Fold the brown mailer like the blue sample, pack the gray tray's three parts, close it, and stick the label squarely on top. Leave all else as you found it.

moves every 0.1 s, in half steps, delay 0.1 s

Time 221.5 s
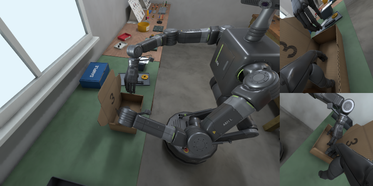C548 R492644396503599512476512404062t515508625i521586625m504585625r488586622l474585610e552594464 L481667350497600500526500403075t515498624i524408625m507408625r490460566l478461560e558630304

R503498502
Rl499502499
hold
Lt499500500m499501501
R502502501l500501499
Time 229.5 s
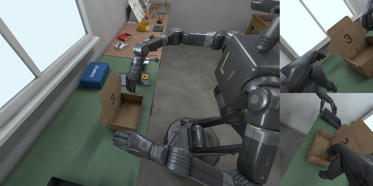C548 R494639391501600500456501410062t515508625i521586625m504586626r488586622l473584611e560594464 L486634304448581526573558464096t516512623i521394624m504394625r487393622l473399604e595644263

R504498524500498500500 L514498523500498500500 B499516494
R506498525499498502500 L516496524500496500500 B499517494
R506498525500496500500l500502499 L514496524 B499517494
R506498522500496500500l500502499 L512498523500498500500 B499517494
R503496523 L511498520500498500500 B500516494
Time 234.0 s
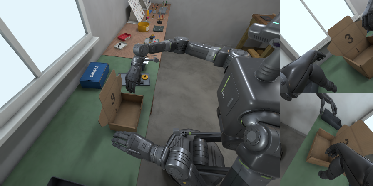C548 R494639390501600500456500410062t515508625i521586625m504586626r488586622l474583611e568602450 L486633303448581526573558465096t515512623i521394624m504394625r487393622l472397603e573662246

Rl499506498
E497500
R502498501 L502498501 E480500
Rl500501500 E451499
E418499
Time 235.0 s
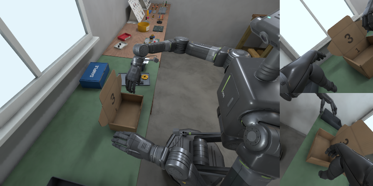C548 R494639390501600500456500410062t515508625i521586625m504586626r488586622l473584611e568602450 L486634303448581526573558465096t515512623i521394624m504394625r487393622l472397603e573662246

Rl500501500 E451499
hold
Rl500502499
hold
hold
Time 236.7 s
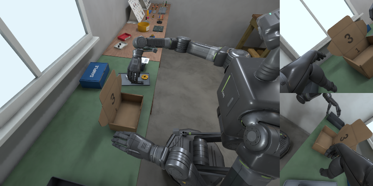C548 R496638413501600499472500404046t515516624i521577626m504577625r488578622l473580610e572603455 L486634303448581526573558465096t515512623i521394624m504394625r487393622l472397603e573662246

R503520591500480500500e492494493
R504550564500486500500
R503576536502492499500l500500501
R503594516t500499500
R502588505
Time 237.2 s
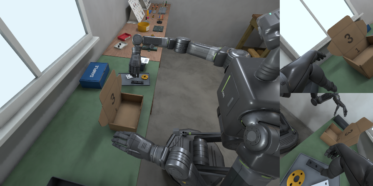C548 R496650433500600499486499401045t515517625i521577626m504578625r488578622l472580609e572607454 L486634303448581526573558465096t515512623i521394624m504394625r487393622l472397603e573662246

R502554499501500502500
R502518499
hold
hold
hold
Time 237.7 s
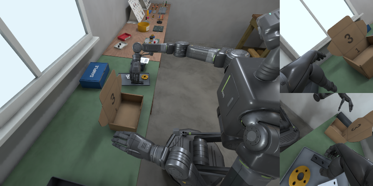C548 R496660433500600500487500401046t515516625i521577626m504578625r488578622l472580610e572611453 L486634303448581526573558465096t515512623i521394624m504394625r487393622l472397603e573662246

hold
R501496497
hold
R501496497
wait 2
R500498511510500509500
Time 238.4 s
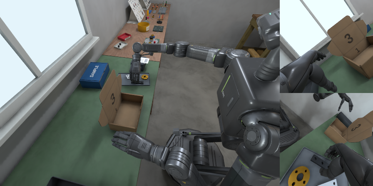C548 R496660433500600500487500401046t515516625i521577626m504578625r488578622l472580610e572611453 L486634303448581526573558465096t515512623i521394624m504394625r487393622l472397603e573662246

R500500520521498517500
R502502525525498522500
R502502523525500522500
R502502519520500515500
R500504511513500510500
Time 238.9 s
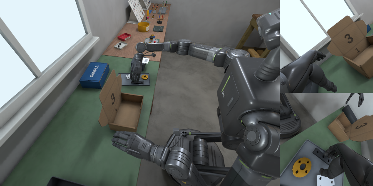C548 R495661438485597517486515402046t515516625i521577626m504578625r488578622l472580610e578610459 L486634303448581526573558465096t515512623i521394624m504394625r487393622l472397603e573662246

R501510506507500506500e507496506
R502514504
R504508509
R506504517i500501500
R506504524
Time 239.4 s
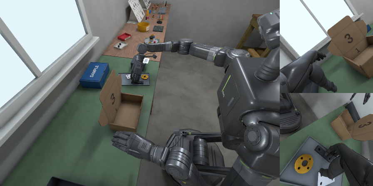C548 R495662440482596521486519403046t515516625i521577625m504578625r488578622l472580610e580610460 L486634303448581526573558465096t515512623i521394624m504394625r487393622l472397603e573662246

R504502524499500498500
R502494519492502493500
R500486511483502486500i500498500
R498484501483502486500
R499486494487502490500
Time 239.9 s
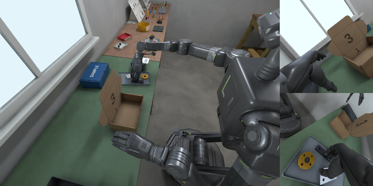C548 R496661444490599513486511402046t515516625i521577625m504578625r488578622l472580610e577610458 L486634303448581526573558465096t515512623i521394624m504394625r487393622l472397603e573662246

R502490484490500491500
R505492476487500490500
R502494466486500489500
R504494465486502489500
R504496474490500491500
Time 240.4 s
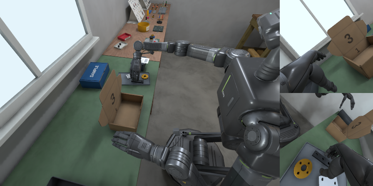C548 R496660437498600501486501401046t515516625i521577625m504578625r488578622l472580610e573610454 L486634303448581526573558465096t515512623i521394624m504394625r487393622l472397603e573662246

hold
hold
hold
R502516504500506500500
R501532508502510499500
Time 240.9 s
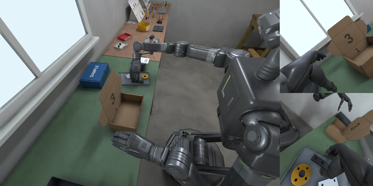C548 R496661436500600499485499401046t515516625i521577625m504578625r488578622l472580610e572611453 L486634303448581526573558465096t515512623i521394624m504394625r487393622l472397603e573662246

R502536510500508500500
R502526505
R503512501
R502504499
Rt500501500
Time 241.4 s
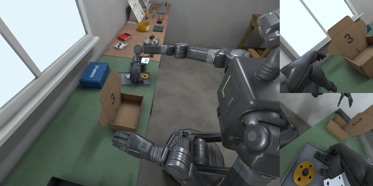C548 R497666438500600499481499402047t515516625i521577625m504578625r488578622l472580610e573614453 L486634303448581526573558465096t515512623i521394624m504394625r487393622l472397603e573662246

hold
hold
R501500497500500500500t500506500i500494500m500494500r499494500l500496500
R501500493t500511500i500489500m500489500r499489500l500491500
R500500491t500512500i500488500m500488500r500488500l500490500
R501500493t500512500i500488500m500488500r500488500l500490500
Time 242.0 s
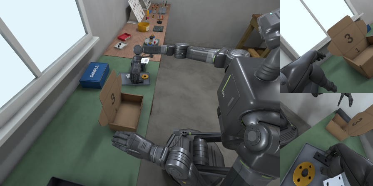C548 R496666437500600500481500402029t515524625i521568626m504568626r487568622l472572610e573614453 L486634303448581526573558465096t515512623i521394624m504394625r487393622l472397603e573662246

R501500493t500507500i500494500m500494500r500495500l500495500
R501500493t500501499i500498499m500498499r500495500l500494499
Rt501512496i500495498m500498498r500495500l500493499
Rt502522493i499491497m500496498
R503500497t502528490i499487496m500495498r501496498
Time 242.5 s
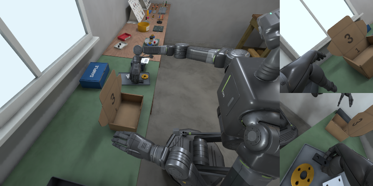C548 R496666436500600500481500402021t516527624i521563625m504563625r487561622l472561609e573614453 L486634303448581526573558465096t515512623i521394624m504394625r487393622l472397603e573662246

R503496497m500495498r501495498
R502472499t501526491i500486495m500494498e501482506
R502440499i500485495r500496499
R500408500t500525492
R502392499
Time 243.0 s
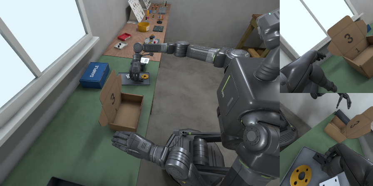C548 R496659435500600500481500402019t516528624i521563626m504562625r487561622l472560609e573611454 L486634303448581526573558465096t515512623i521394624m504394625r487393622l472397603e573662246

R502390486
R501400469500502500500
R501428438500504500500t500525491r501495498e498470501
R500456412500506500500e497482499
R499480395500506500500e490494491
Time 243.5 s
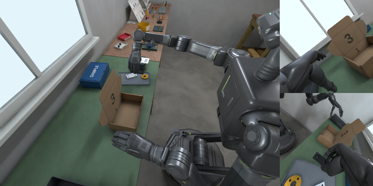C548 R496637425500600500479500402019t516528624i521563626m504562625r487561622l472560609e573601455 L486634303448581526573558465096t515512623i521394624m504394625r487393622l472397603e573662246

R494488389500506500500e481500482
R489494387500506500500e475500474
R484498391500508500500e467500466
R480498393498508501500e465496461
R476500392498506501500
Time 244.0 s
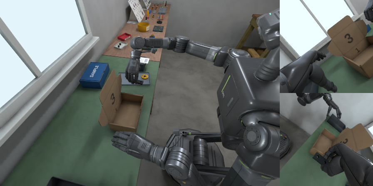C548 R493636399500600500473500404019t516528624i521563626m504562625r487561622l472560609e568601451 L486634303448581526573558465096t515512623i521394624m504394625r487393622l472397603e573662246

R473500391498506501500
R471502395500506500500t499525491
R471504397501508502500
R471502397501508502500
R471502395499506503500e463490422
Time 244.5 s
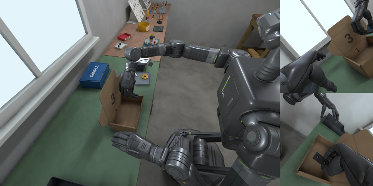C548 R485637372501600500468500405019t516528624i521563626m504562625r487561622l472560609e557600436 L486634303448581526573558465096t515512623i521394624m504394625r487393622l472397603e573662246

R471502395498506501500
R473506405500506500500
R478512418500506500500
R486524449
R495534478499502503500t498525491
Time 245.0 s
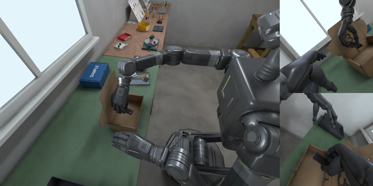C548 R478640348501600500463501407019t516528624i521563626m504562625r487561622l472560609e549599415 L486634303448581526573558465096t515512623i521394624m504394625r487393622l472397603e573662246

R501526497
R503508501
hold
hold
hold
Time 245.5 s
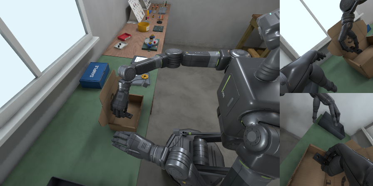C548 R478644347500600500463500407019t515528624i521563626m504563625r487561622l472560609e549602412 L486634303448581526573558465096t515512623i521394624m504394625r487393622l472397603e573662246

hold
hold
R504496505
hold
hold
hold
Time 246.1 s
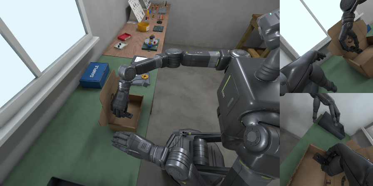C548 R478644347500600500463500407019t515528624i521563626m504563625r487561622l472560609e549602413 L486634303448581526573558465096t515512623i521394624m504394625r487393622l472397603e573662246

R505532506
R507566510e504532509
R507588510e507542506
R502580505
R503564503
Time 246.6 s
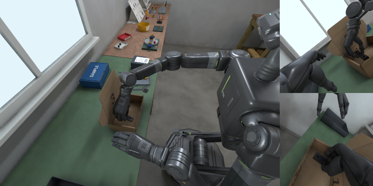C548 R478658348500600500463500407019t515528624i521563626m504563625r487561622l472560609e550607414 L486634303448581526573558465096t515512623i521394624m504394625r487393622l472397603e573662246

R503544501
R503520501
R503504501
hold
hold
Rt498513497i499492498m501497499r500497499
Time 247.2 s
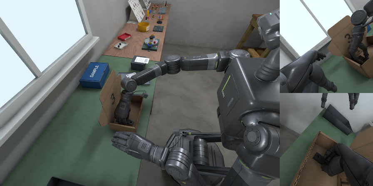C548 R478666348500600500463500407019t515528624i521563626m504563625r487561622l472560609e550613413 L486634303448581526573558465096t515512623i521394624m504394625r487393622l472397603e573662246

R503494501t500501500i500499500m500499500r500499500
R503492501t500499500i500501500m500501500r500501500l500501500
R503484503t500499500i500502500m500502500r500502500l500502500
R507452515i500502500m500503500r500503500l500503500
R513418529t500498500i500503500m500503500r500504500l500504500
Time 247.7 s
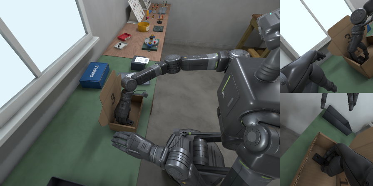C548 R479662349500600500463500407024t516526625i521565626m504565625r487563622l472562609e550612414 L486634303448581526573558465096t515512623i521394624m504394625r487393622l472397603e573662246

R515398537t500494500i500508500m500508500r500510500l500511501e504446544
R518398540t500489500i500512500m500513500r501511500l500513501e506444543
R519414553500506500500t500485500i500516500m500516500r501516500l499518500
R524434568499512498500t500483500i500517500m500517500r500514500l500517500
R528458586499518498500t500483499i500517499m500517499r500517500l501516498
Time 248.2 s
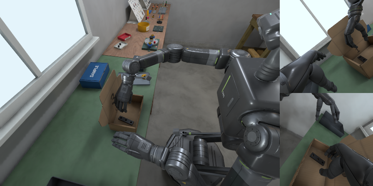C548 R482642359499600500460500408054t515512625i521581626m504581626r488580622l471581610e552601425 L486634303448581526573558465096t515512623i521394624m504394625r487393622l472397603e573662246

R532478600500522500500t500483499i500516499m500517499r500519499l502513496
R531490604500524500500t500484498i500516498m500517500r500520499l501510495e552492586
R532492606500524500500i500510499l500508496e556490582
R530492602500524500500l499507496
R527492604500524500500
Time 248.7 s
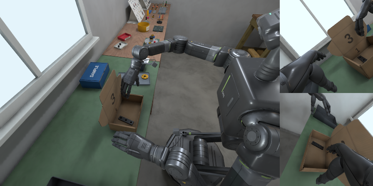C548 R489637384499600500443499418096t515489623i521606624m504606625r487606622l473598606e564599446 L486634303448581526573558465096t515512623i521394624m504394625r487393622l472397603e573662246

R521492605499524498500l499506497
R513494608501524497500
R504498608502526499500e546494539
R496498609500526500500e541492532
R488498606500526500500
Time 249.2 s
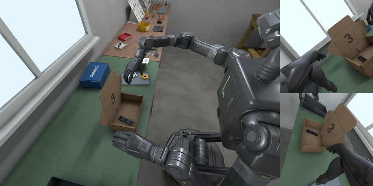C548 R492636411500600500426500433096t515488623i521606624m504606625r487607622l472604602e578598460 L486634303448581526573558465096t515512623i521394624m504394625r487393622l472397603e573662246

R481500605500524500500
R477502605500524500500
R475504605500524500500
R475510601502524499500
R476522594503522501500
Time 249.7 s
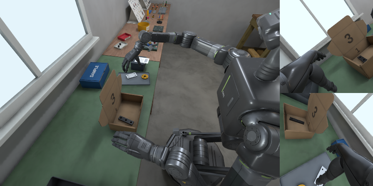C548 R486638441500600499412500452096t515488623i521606624m504606625r487607622l472604602e582599463 L486634303448581526573558465096t515512623i521394624m504394625r487393622l472397603e573662246

R484548571501518502500e495514498
R491574543501512502500
R498594521
R501598506
R500564500
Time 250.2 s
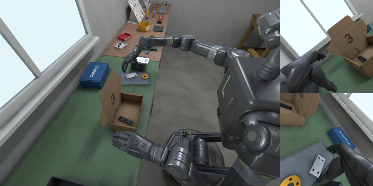C548 R484654452500600500408500460096t515488623i521606624m504606625r487607622l472604602e582604463 L486634303448581526573558465096t515512623i521394624m504394625r487393622l472397603e573662246

R501524497
hold
hold
hold
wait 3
R501496497
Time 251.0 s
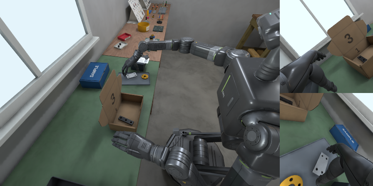C548 R484660451500600500408500460096t515488623i521606624m504606625r487607622l472604602e582608462 L486634303448581526573558465096t515512623i521394624m504394625r487393622l472397603e573662246

hold
hold
hold
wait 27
R502516499
R502534499
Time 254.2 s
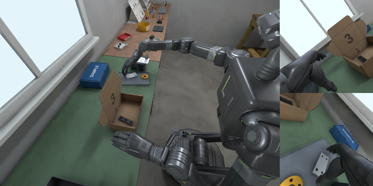C548 R483661451500600500408500460096t515488623i521606624m504606625r487607622l472604602e582609462 L486634303448581526573558465096t515512623i521394624m504394625r487393622l472397603e573662246

R502538499
R502524499
R502512499
hold
hold
